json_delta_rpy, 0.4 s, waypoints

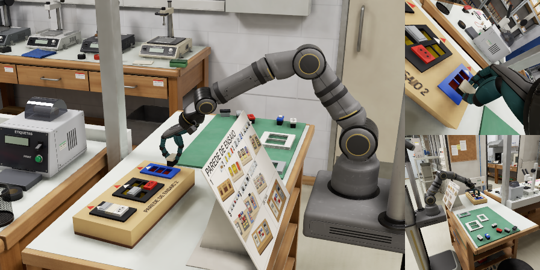R 599 80 108, -1 0 -100, 100 -6 -1, 19, tips 13 24 104, 17 56 105, 3 56 105. Base. Camera 17 1475 793, 30 -87 -38, -95 -33 0

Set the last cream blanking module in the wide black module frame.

{"arm": {"position": {"x": 40.6, "y": 113.8, "z": 2.4}, "rotation": {"roll": -0.3, "pitch": -0.5, "yaw": -0.9}, "grip": 0.05, "thumb": {"thumb_x": 1.1, "thumb_y": 8.3, "thumb_z": -2.4}, "index": {"index_x": -0.2, "index_y": -5.7, "index_z": -1.6}, "middle": {"middle_x": 0.1, "middle_y": -3.2, "middle_z": -1.1}}, "base": {"forward": 0.0, "left": -0.3, "turn_left": 0.0}}
